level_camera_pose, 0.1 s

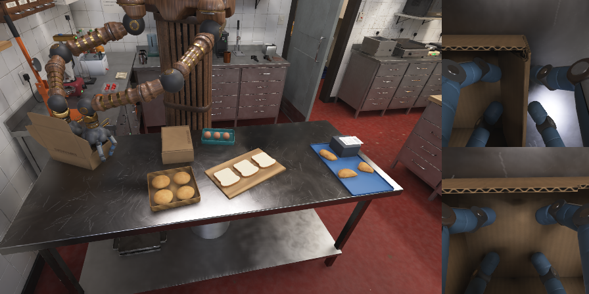R -763 822 1048, 0 100 0, 45 0 -89, 74, tips 0 -47 179, 48 0 179, -1 47 179, -46 0 179. L -602 811 1004, 0 100 0, 89 0 46, 56, tips 0 37 179, 38 1 179, 0 -38 179, -38 0 179. Base. Camera 1723, 2 59 81, 100 -4 0
R309705512500600500545500411074t500500500i500500500m500500500r500500500 L350703501500600500589500546056t500500500i500500500m500500500r500500500 B500500500

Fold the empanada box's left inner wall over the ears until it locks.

R309711513500600500545500411079t500494502i501500502m501498500r498501501 L350703500500600500589500546049t500495500i499500500m500504500r505500500
